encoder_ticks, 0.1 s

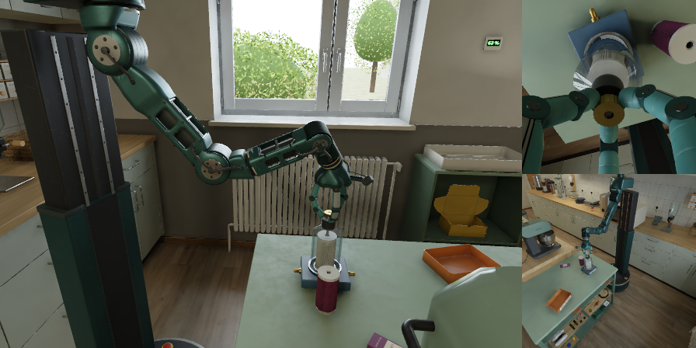R joints -19 32 82 23 -81 146, 558 210 218, -1 0 -100, -56 -83 1, 23, tips 0 -19 152, 17 10 152, -18 10 152. Torso joints 812. Base. Camera 680 -601 640, -35 87 -35, 93 38 0
1831,2414,2975,2309,1125,3713,23,0,-19,152,17,10,152,-18,10,152,812,0,0,2048

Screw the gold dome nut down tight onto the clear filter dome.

1801,2390,3019,2164,1176,3938,8,0,0,142,-7,-4,136,8,-5,136,812,0,0,2048
